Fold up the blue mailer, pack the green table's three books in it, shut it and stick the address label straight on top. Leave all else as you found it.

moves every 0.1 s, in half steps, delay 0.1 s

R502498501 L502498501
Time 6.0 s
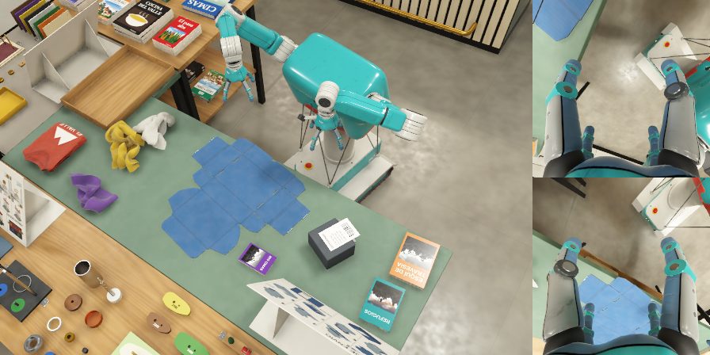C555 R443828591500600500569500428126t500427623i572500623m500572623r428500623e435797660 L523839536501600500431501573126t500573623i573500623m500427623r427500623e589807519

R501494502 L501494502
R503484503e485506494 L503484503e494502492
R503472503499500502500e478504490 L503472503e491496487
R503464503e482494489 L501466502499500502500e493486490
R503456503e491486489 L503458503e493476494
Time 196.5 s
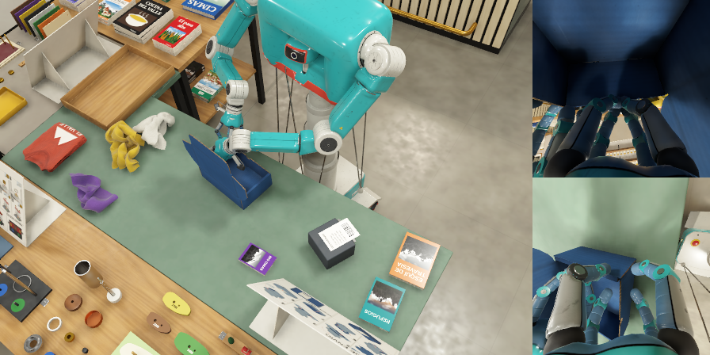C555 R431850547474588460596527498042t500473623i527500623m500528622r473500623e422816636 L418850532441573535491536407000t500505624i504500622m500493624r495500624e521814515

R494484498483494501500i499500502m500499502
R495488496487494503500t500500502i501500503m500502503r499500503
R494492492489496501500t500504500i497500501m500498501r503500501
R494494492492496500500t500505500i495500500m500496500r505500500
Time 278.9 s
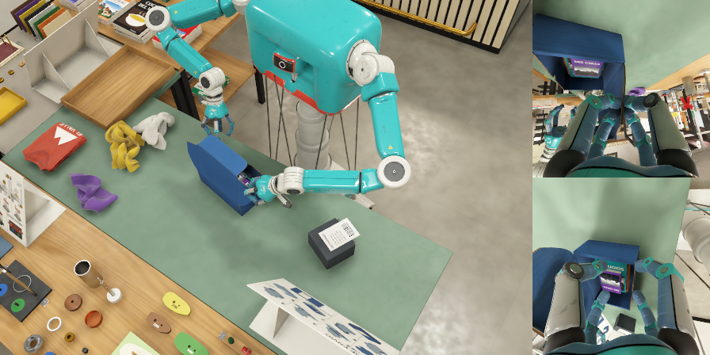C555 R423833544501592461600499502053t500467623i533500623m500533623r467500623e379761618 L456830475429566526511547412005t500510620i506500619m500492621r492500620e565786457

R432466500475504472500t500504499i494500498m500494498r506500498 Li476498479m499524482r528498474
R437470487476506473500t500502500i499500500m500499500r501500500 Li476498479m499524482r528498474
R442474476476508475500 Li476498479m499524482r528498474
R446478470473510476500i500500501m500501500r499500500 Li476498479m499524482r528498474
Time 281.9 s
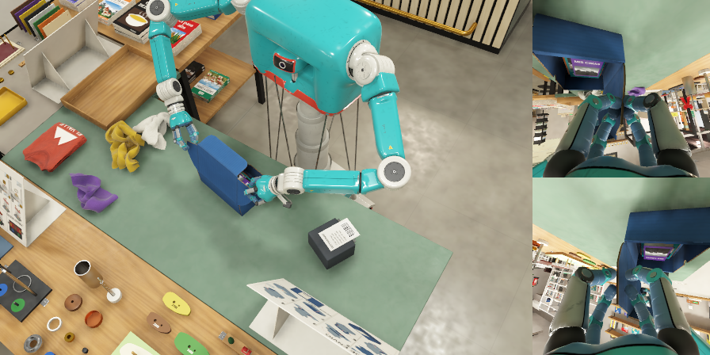C555 R399830525528563428591459500020t500482622i516500621m500515621r484500621e379762629 L456831475429566526511547412005t500510620i506500619m500492621r492500620e565786457

Rt500504501i497500501r503500501 Li476498479m499523483r528498474
Rt500502499i497500499m500497499r503500499 Li476498479m499523483r529498474
Rt500508496i488500494m500489494r511500494 Li476498479m499523483r529498474
Rt500513493i482500490m500483490r517500490 Li476498479m499523483r529498474
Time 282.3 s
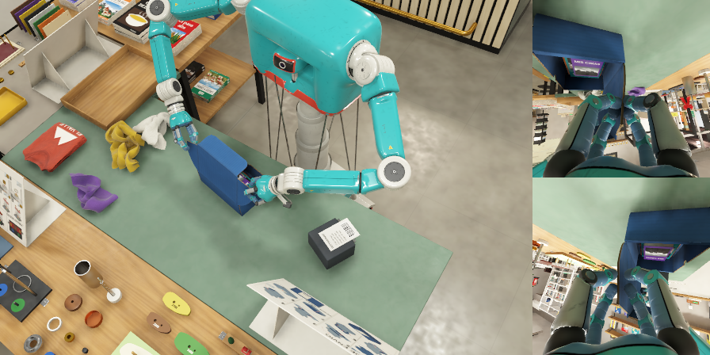C555 R399830525528563428591459500018t500484623i515500623m500515623r485500623e379762629 L456831475429566526511547412005t500510620i506500619m500492621r492500620e565786457

Rt500516491i479500487m500479487r521500487 Li476498479m499523483r529498474
Rt500517489i480500485m500476483r522500485 Li476498479m499523483r529498474
Ri480500485 Li476498479m499523483r529498474
Ri479500484m500476482 Li476498479m499523483r529498473
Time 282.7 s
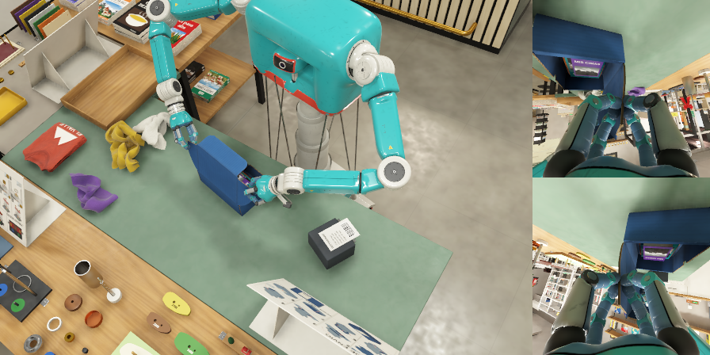C555 R400830525528563428591459500007t500489621i507500619m500509620r492500619e379762629 L456830475429566526511547412005t500510620i506500619m500492621r492500620e565786457

Rt500516489r522500484 Li476498479m499523483r529498473
Ri478500483m500476481 Li476498479m499523483r529498473
Ri477500482m500475481r523500483 Li476498479m499523483r529498473
R498498501499506502500t500517489 L502500501500496500500i476498479m499523483r529498473
R499498504499512502500e496474491 L503502503498492501500i476498479m499523483r529498473
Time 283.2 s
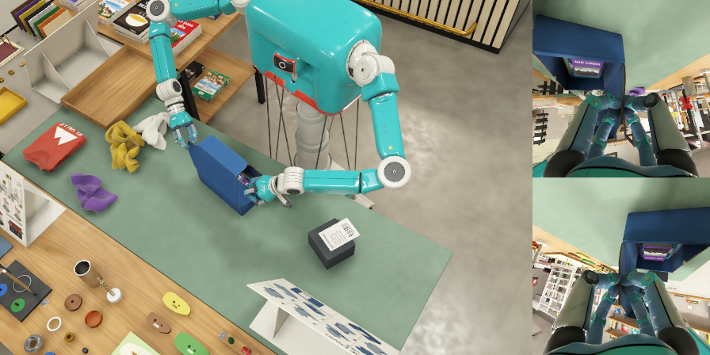C555 R400830525528563428591459500006t500490620i507500619m500509620r492500619e379763629 L456830475429566526511547412005t500510620i506500619m500492621r492500620e565786457

R505498505498514499500 L505504505496488505500i476498478m499523483r529498473
R510500509497514497500e499492504 L504504507496486505500i476498479m499523483r529498473
R509498507497514497500e502514515 L504506507496484505500i476498479m499523483r529498473
R512498503496518499500e509550536 L504506509496480507500i476498478m499523483r529498473
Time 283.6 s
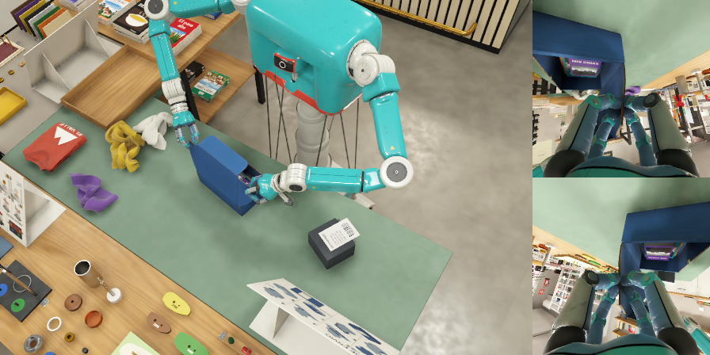C555 R401830526522562425591459493005t500490621i507500619m500509620r492500619e378758627 L456831476426564520516546413005t500510620i506500619m500492621r492500620e567789458

R517500505494526498500e524596556 L504508514497474510500i476498479m499523483r529498473
R519500505493534496500e539620563 L505510518499466510500i476498479m499523484r529498473
R519500505493538496500e547616548 L502510521500462508500i476498479m499523484r529498473
R520500503492538498500 L502510521502462507500t500483488i478500482m500526478r526500479
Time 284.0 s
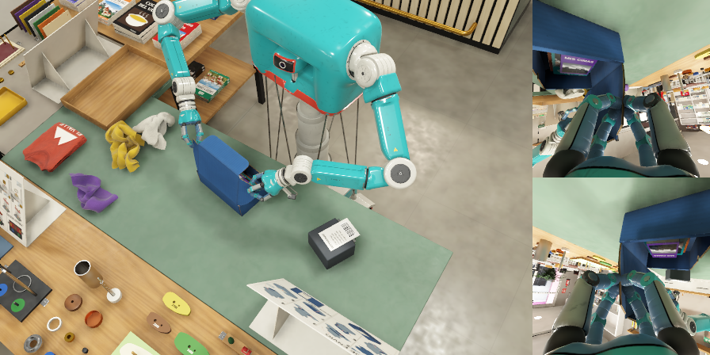C555 R403831528510560420587456478005t500490621i507500619m500509620r492500619e383775637 L457831478419559504529546416005t500510620i507500619m500492621r492500620e572800467

R521500500490536497500 L500510523504462507500
R523500500490536497500 L500510523504462507500
R523500500493538496500 L497510524504462507500
R523500498493538496500 L495510524504462507500
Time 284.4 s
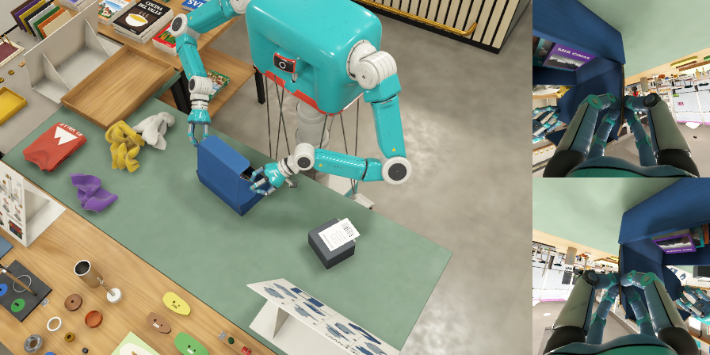C555 R407832529489555417577452458005t500490621i507500619m500509620r492500619e394795643 L458832482418554483548551428004t500509620i507500619m500492621r492500620e573816484

R524498496490536497500 L495510524504462507500
R524498494490536497500 L493508525502462507500
R523498492491536495500t500516489i477501481r523501482 L493508525505464505500
R523498492491536495500 L491508525504464507500
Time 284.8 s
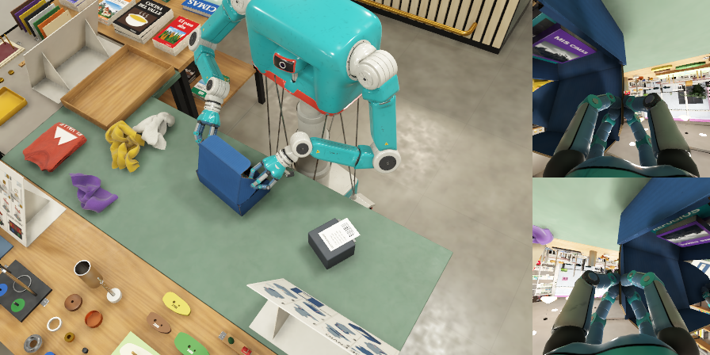C555 R410833529468551420561447441005t500490621i507500619m500508620r492500619e408811641 L457833486422549461563556446004t500509620i507500619m500492620r492500620e568827505

R523498492490536497500 L489508526504464507500
R523498492490536497500t500517488i477500482 L489508526504464507500
R524498488491536495500 L487508525504464507500
R523498486491534495500 L489512524501468511500
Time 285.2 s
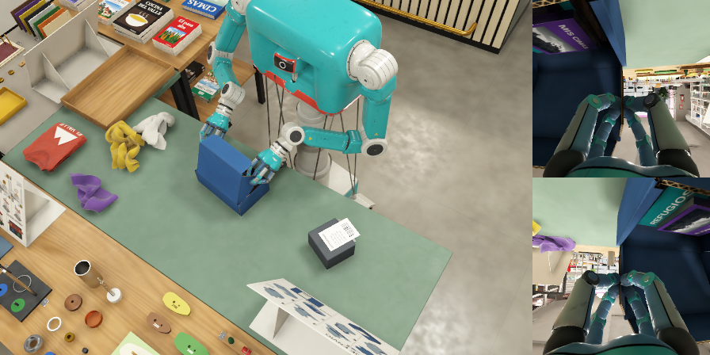C555 R414833528448547428542441431005t500490621i507500619m500508620r492500619e424823635 L456834489432546443571563467003t500509620i507500619m500492620r492500621e561831526

R523498486490534497500 L495520524493476517500
R524502490487530501500 L504528524486484521500
R525510499483522510500 L510534524479492523500
R524516505477514516500e535508508 L511538522475498524500e533498501
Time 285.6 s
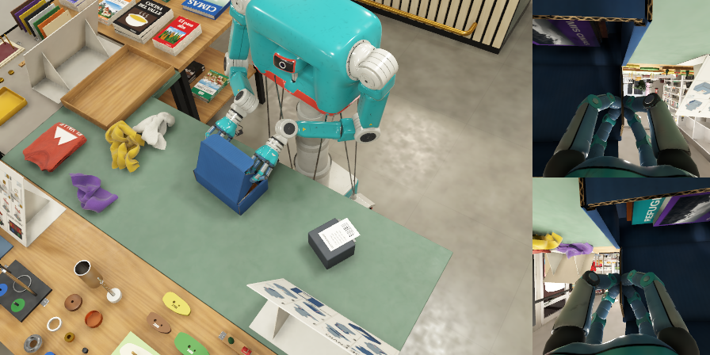C555 R417834526433543440522434428004t500491620i507500620m500508620r492500619e439829627 L456836493439535428567571478003t500509620i507500619m500493620r491500621e559830540

R521522508476508520500e520504518 L511540520475502524500e527502478
R520526512475502524500 L508534515478504519500e517502476
R518528511476500527500 L504520509e506500487
R516524509482498520500
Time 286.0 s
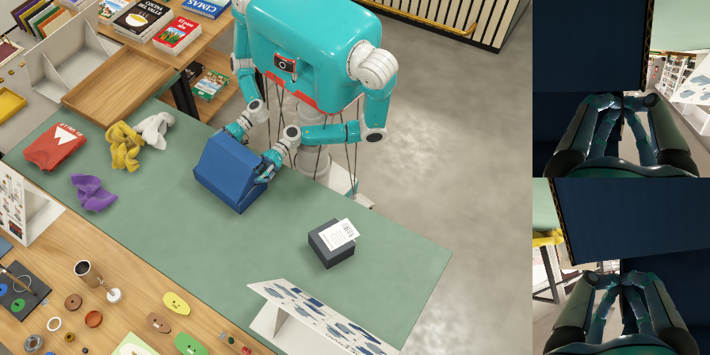C555 R421839528423520439528425440004t500491620i507500620m500508620r492500619e444830631 L458842496436509424553577465003t500509620i507500619m500493620r491500621e564830538

R513514504491498510500 L499506504501500498500
hold
hold
hold
